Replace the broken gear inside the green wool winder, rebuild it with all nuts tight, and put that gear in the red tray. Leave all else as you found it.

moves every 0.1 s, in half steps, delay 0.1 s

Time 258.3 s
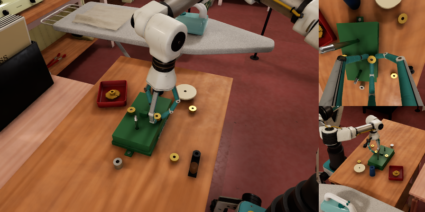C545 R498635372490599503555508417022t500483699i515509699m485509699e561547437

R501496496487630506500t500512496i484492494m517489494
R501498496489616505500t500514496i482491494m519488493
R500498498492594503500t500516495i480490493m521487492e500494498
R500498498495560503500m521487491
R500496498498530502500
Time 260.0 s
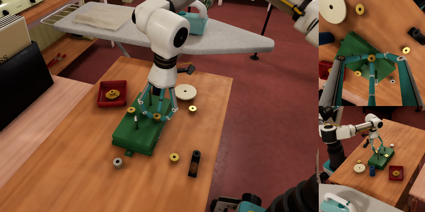C545 R499632372489599503486502401028t500480699i518510699m482510699e562545437

R501498496513364494500t500497500i502501500
R503498496513364496500
R502498498515364496500e501510504
R500498498515364496500
R500496498515364496500
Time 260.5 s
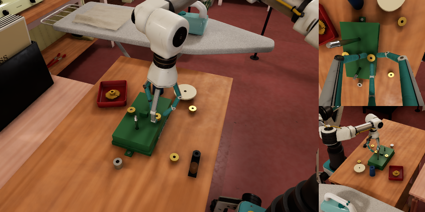C545 R499632372490599503574509434034t500477699i520511699m479512699e562547438

R500498498513364496500
R500498498513364494500e500510502
R502498498515364494500
R501498496515364496500
R503498496513364496500e502508502
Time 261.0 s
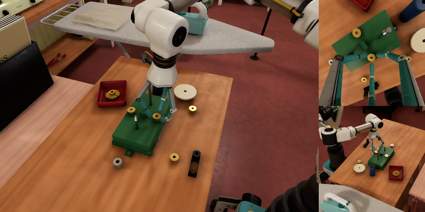C545 R498631372491599503596508527034t500477699i520511699m479512699e561548438

R500498498513366496500
R500498498513366496500
R501498496515364496500
R501498496515364494500e500506502
R502498498515364494500
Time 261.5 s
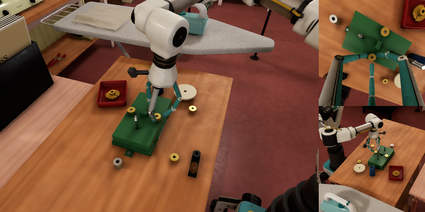C545 R498632372490599504531500595034t500477699i520511699m479512699e561550438

R500498498513364494500
R502498498513364494500
R500498498513364496500e503508505
R501498496513364496500
R501498496513364496500
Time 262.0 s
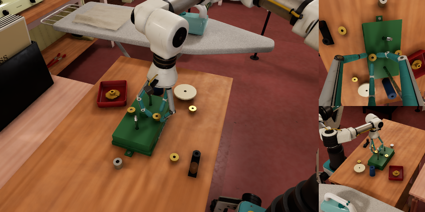C545 R499632372490599504437491577034t500477699i520511699m479512699e561551438

R500498498515364496500
R500498498515370496500e502504502
R500502498511394495500
R498506498508426497500
R498512500504458499500
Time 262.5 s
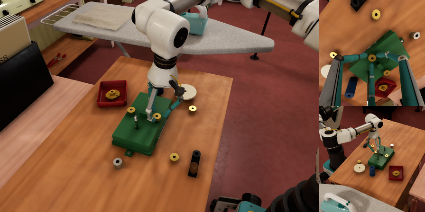C545 R498632372490599504401490493034t500477699i520511699m479512699e561552438

R496514499502480498500
R498510498
R498504498500498500500
hold
R502498498
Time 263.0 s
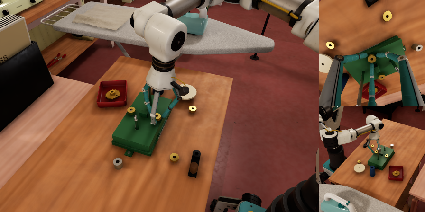C545 R498634372490599504404491474034t500477699i520511699m479512699e560554438

hold
hold
Rt500505500i496498500m504497500
R500498498500502500500t500510500i492496500m509495500
R500498498500512500500t500504499i495497499m506497499
R500498498498528502500t500508497i488493496m512493496
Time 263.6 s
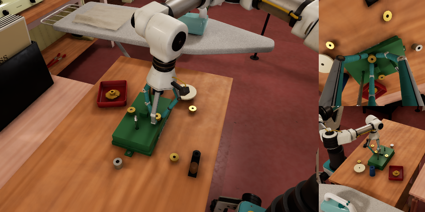C545 R498634372490599503404491474026t500481699i517510699m483510699e561554439

R501498496496562501500t500514494i481489492m518489492
R503498496492596503500t500512496i483491494m514491494e502494500
R503498496489620505500t500509498i487494496m510492496
R501496496487630506500t500508498
R501496496487632506500i487493495
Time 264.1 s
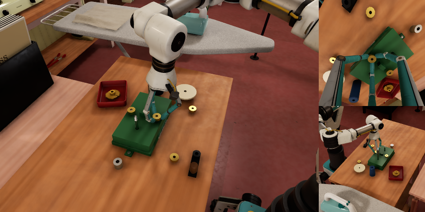C545 R498634372490599504403490522022t500483698i516509699m486509699e560553438

R500498498487634506500
R500498498487634506500e504496503
R500498498487634506500
R500496498487634506500
R500498498487632506500
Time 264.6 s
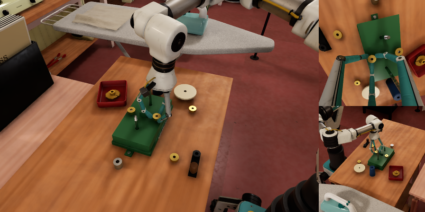C545 R498634372490599504464493593022t500483698i516509699m486509698e560552438

R500498498487632506500m509492496e504498503
R500498498487632506500
R500496498487634506500t500511497i485492495m511491496
R500496498487634506500t500510497i487493495m508492497
R500496498487634506500e504498503
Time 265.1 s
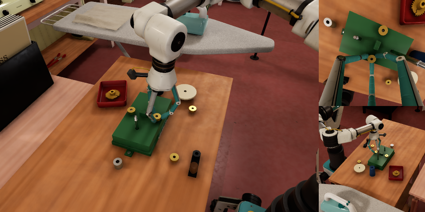C545 R498635372491599504557502582022t500482699i515508699m486508698e560552438

R500498498487634506500m510492496
R500498498487634506500i489493496m510493497
R500498498487634506500i489492496m511493497e504492501
R500498498487632506500t500512496i487490495m513491496
R500498498487632506500t500514495i485489494m515490495
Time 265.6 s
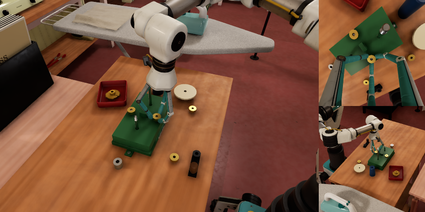C545 R498635372490599503600510499022t500482699i515509698m485508698e561551438

R500498498487632504500t500514495i484488493m516488494
R500498498487634504500
R500498498487634504500e502492500
R500498498487634506500
R500498498487634506500
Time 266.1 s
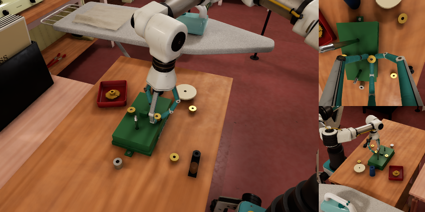C545 R498635372490599503555508417021t500483698i515508698m485508698e561550438

R500498500487630504500
R500498500489616505500
R500498500492594503500
R502498498495560503500
hold
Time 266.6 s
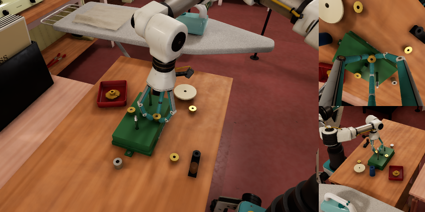C545 R498635372490599503470500405021t500483698i515508698m485508699e561549438

Rm515486493
R502498500500502500500t500511496i487490495m512488494
Rt500509497i489491496m510489495
Rt500511497i487490495m513488494
R502496498t500506499i493495498m507494498
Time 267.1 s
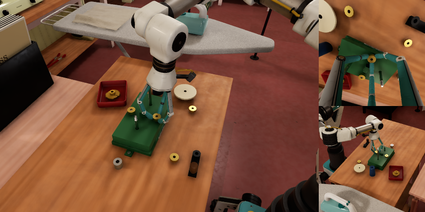C545 R498635372490599503458499409022t500483698i515508698m485508699e561549438

Rt500501500i499500500m501500500
R502488498502494500500t500499500i501500500m499500500
R505480497502484498500t500498500i501500500m499500500e502488498
R507478497504456499500t500498499i502500499m498500499e506488501
R505484497508418497500t500498499
R503492496513384496500t500498500i502501500m497502500
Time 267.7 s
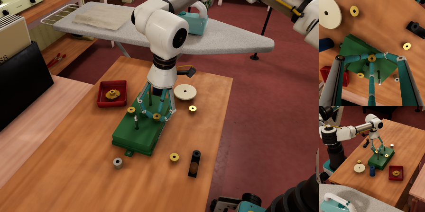C545 R498632372490599503471500404027t500480698i517509698m483509699e561547437

R501496496513366496500t500497501i502502501
R501498496515360494500i502502501
R502498498515360494500t500498501i502501501m499501500e501510504
R502498498515358494500m499501500
R500498498515358496500
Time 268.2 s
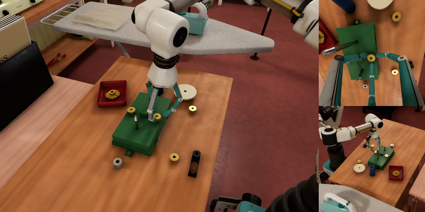C545 R499632372490599504562509422033t500477699i520511699m480511699e561549438

R501498496513358496500e502508502
R500498498515360496500
R501498496515360494500
R501498496515358494500
R501498496515358494500
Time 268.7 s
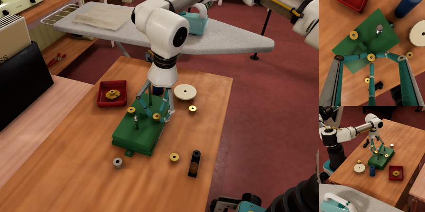C545 R499631372490599504599509515034t500476699i520511699m480512699e561550438

R500498498513358494500e503506505
R502498498513358496500
R500498498513358496500
R502498498515358496500
R500498498515360494500
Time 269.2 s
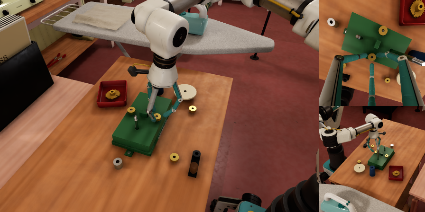C545 R499632372490599503538501593034t500476699i520511699m480512699e561551438

R501498496515360494500e500506502
R501498496515360494500
R500498498515358496500
R500496498515358496500e505502505
R502498498515358494500
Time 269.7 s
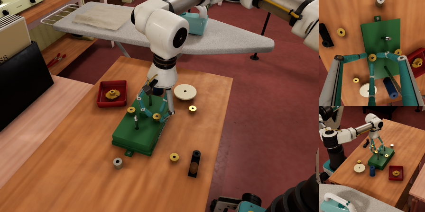C545 R498632372490599504440491580034t500476699i520511699m480512699e561552438

R502498498515358494500
R501500496513376494500
R498504498509408495500
R498508498507442497500
R496514499502470498500
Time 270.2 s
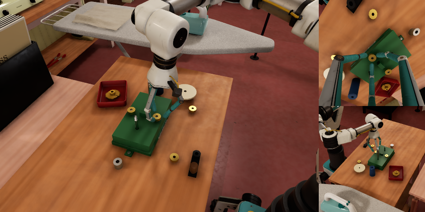C545 R498632372490599504401490504034t500476699i520511699m480512699e561553438

R498512500502486500500
R498508500
R500502498
hold
R501498496500500500500
hold
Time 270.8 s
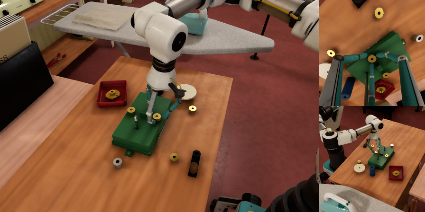C545 R498634372490599504401490494034t500476699i520511699m480512699e560555438

Rt500502500i498499500m502499500
Rt500508500i493496500m507496500
R500498498500502500500t500509500i496498500m508495500
R502498498498512500500t500504500i496498500m504498500
R500498498498530502500t500506498i492496497m507496497
R500498498493566503500t500519492i475486489m524486489e502496500
R501498496491600505500t500532486i460477479m538477479
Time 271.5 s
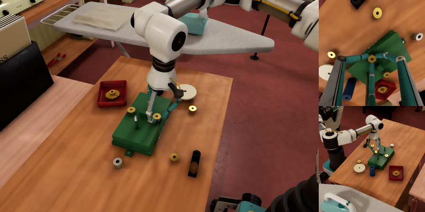C545 R498634372490599504400490500024t500482700i516509700m485510700e560555439

R501498496487624504500t500535484i456475475m542475476
R501496496487634506500t500530487i459477478m538478480
R498496498487636506500t500533485i456474474m542477476e504496503
R498496498487638506500
R498496498487638506500
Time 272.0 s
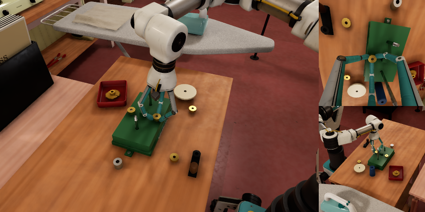C545 R498635372490599504434491575020t500485698i515509699m486507698e560554438

R498496498487638506500m541478477
R498496500487638506500e505498505
R498496500487638506500
R498496500487638506500
R498496500487638508500i454476474m540478479
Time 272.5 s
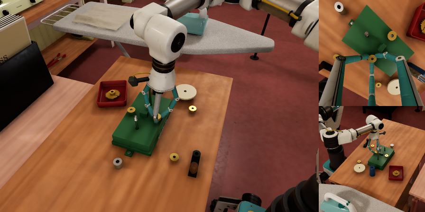C545 R498635372491600504528499596019t500484698i516508699m487507697e560554438

R500496500487638508500e507496505
R500496502487638508500
R500496502487638506500
R500496502487638506500
R502496502487638506500e506494503
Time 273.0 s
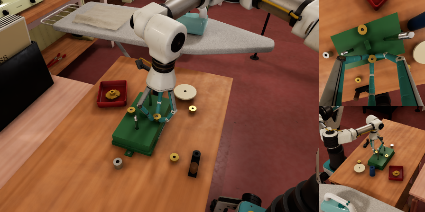C545 R498635372491599504596508528019t500484698i515508699m487507697e560553438

R502496500487634506500
R504496501489610505500i456474474m542480478
R504496501493580505500
R504496499495560503500i458473476m543481478
R504496499495550503500
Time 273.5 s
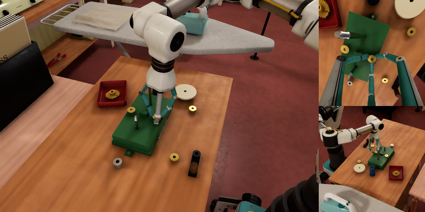C545 R498635372491600503582509444019t500484698i514509698m486506698e561552438

R504496499495548503500
R504496501495548503500
R504496501498548502500
R504496499498548502500i455476475m541479478
R504496499496546501500
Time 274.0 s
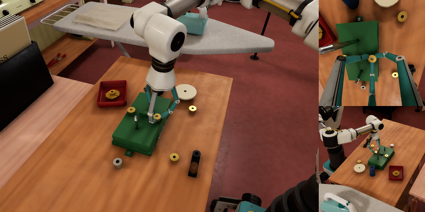C545 R497635372490599503557508418020t500484698i516507698m488509698e561552438

R506496499495546503500i453478475m539477478e506492503
R508496499498538502500t501533486i452479475m537476479
R508496499500528502500t501533486i451481475m536475479
R508496499500520500500
R508496499500516500500t501533485i451482475m535474479
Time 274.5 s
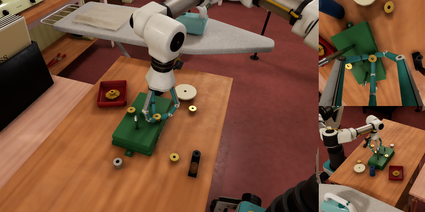C545 R497635372490599503530506405020t500484698i518505698m490510698e561551438

R502498498500494500500
hold
Rt501533486i450483475m535473479
hold
Rt501532486
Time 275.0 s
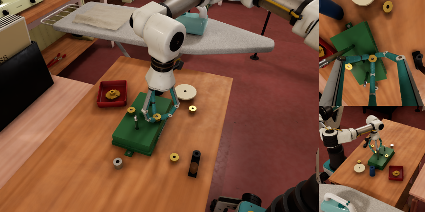C545 R497635372490599503530506405020t500485698i518506698m489509698e561551438

R503496496t501517494i473490490m519486491
Rt500501500i500500501m501500500
R503494496t500499500i501500500m499501500
R502490498t500499500i501501500
R502482498502498500500t500499499i501501499m499500499
R502468498t500499500i501501500m498501500
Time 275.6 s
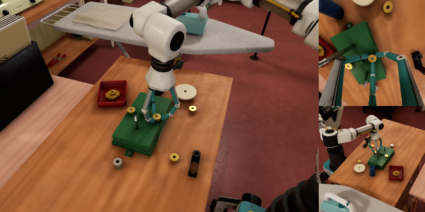C545 R497634372490599503531506405025t500482699i520507699m487511699e561551438

R499450494502492500500t500497500i502502500m497501500
R493432489500484498500t500496501m494502501
R485422480503472496500t500496501i501503501m494501501
R477424466503462494500t500497501
R466440453503456494500i500502501m497500501
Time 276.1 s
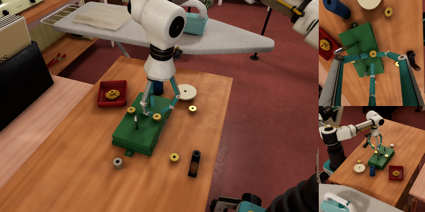C545 R496624371491600503538506408033t500478699i522510699m482513699e560547437

R456458439503454494500t500498500
R446480428501454494500t500499500
R435502414501454494500
R428524407501454496500i500501500
R427540403501454496500
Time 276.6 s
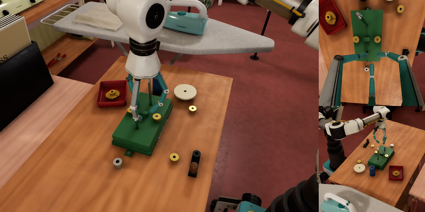C545 R487616359495600502566505425037t500475699i522512700m479513700e549544424

R432556408501454496500
R437564416500454498500
R447568430500454498500
R461564448498456498500
R475556464498464498500
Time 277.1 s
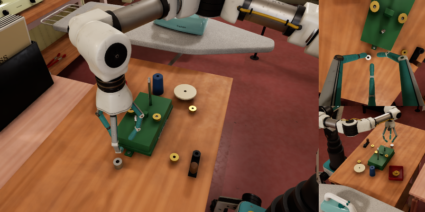C545 R473628340498600501588502452037t500475699i522513700m479513700e534553405

R487544480498474500500
R493526489500486500500
R499512496
hold
hold
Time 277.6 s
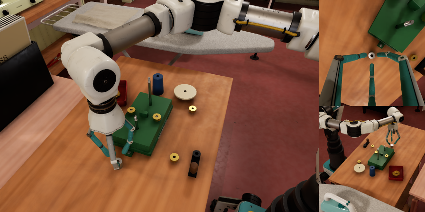C545 R469636336500600500595500469037t500475699i522513700m479513700e531558400

R502498498
hold
R502500498
R502510498
R502524500
R502536498
R500540498e500516500
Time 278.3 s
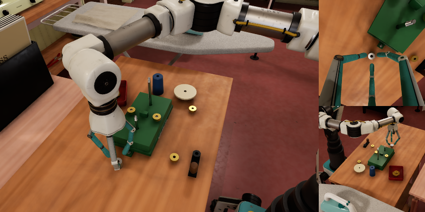C545 R469638336499600500595500469037t500475699i522513700m479513700e531559400

R500536498
R500526498
hold
hold
R502500498
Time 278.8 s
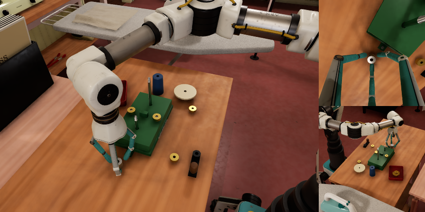C545 R469645336500600500595500469037t500475699i522513700m479513700e531562400

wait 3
R500498498
hold
hold
R500498498
hold
hold
Rt500505500i495497500m505497500
R500498498500498500500t500511500i490494500m510494500
Rt500512500i489494500m510494500
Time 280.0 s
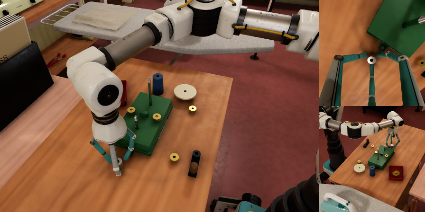C545 R469645336499600500595500469035t500476699i521512700m480512700e531562400

Rt500504499i495497498m505497498
Rt500506497i491495496m510493495
R502496498t500511495i485491493m516490492
R502484498i486492494m515491494
R504466503500496500500i486493495
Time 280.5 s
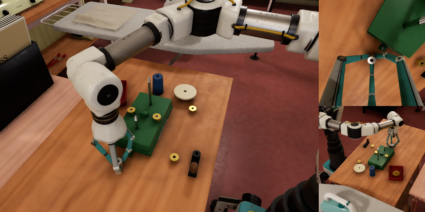C545 R469645336500600500595500470020t500484699i514508699m486508699e531562400

R508440513500486500500t500510497
R516418529500472500500
R525404548500462500500
R531400563500456500500
R538404574500454500500
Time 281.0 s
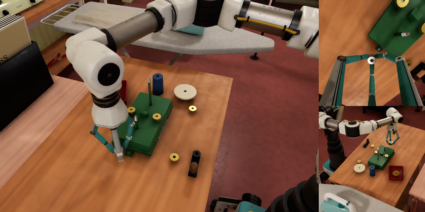C545 R471633340499600500598501482020t500484698i514508699m486509699e534556405

R539410578500454500500
R540426576502454498500
R536444570502454498500
R529474555500456498500
R522496542500460498500
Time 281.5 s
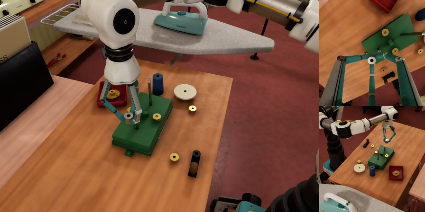C545 R479616357499600500599501516020t500484698i514508699m486509699e543548419

R513514524500472500500
R507520509
R502514500502494500500
hold
hold
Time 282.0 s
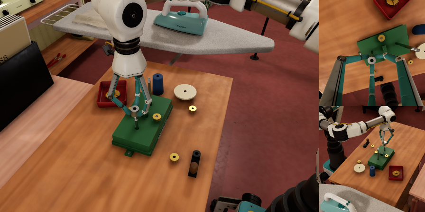C545 R482618363499600499594501534020t500484698i514508699m486509699e547550424

Ri486494495m515490494
R502498498
hold
R502500498
R500504498
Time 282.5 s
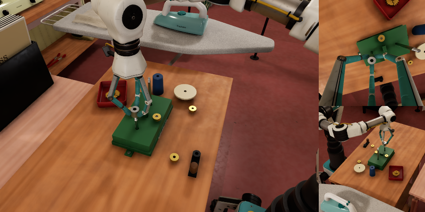C545 R482618363500600500594500534020t500484698i514508699m486508699e547550424

R500510498
R500512498
R503512496
R503512496
R503512496
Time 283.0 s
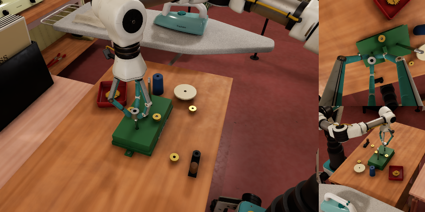C545 R482620363500600500594500534020t500484698i514508699m486508699e547551424

R500512498
R500512498
R500510498
R501510496
R501512496
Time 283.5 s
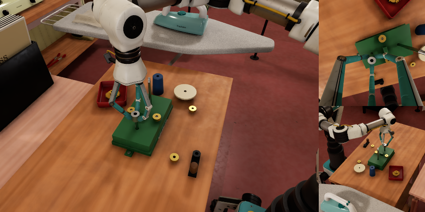C545 R482623363500600500594500534020t500484698i514508699m486508699e547552424

R503512496
R502512498
R502512498
R500512498
R500512498
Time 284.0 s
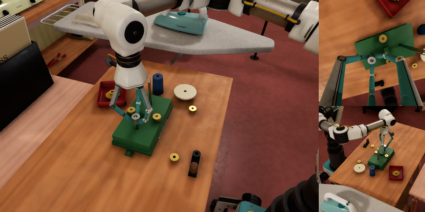C545 R482626363499600500594500534020t500484698i514508699m486508699e546554424

R500512498
R502512498
R502512498
R500512498
R500510498
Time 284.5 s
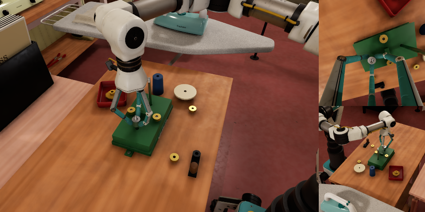C545 R482629363500600500594500534020t500484698i514508699m486508699e546555425

R501510496
R501512496
R501512496
R500512498
R502512498
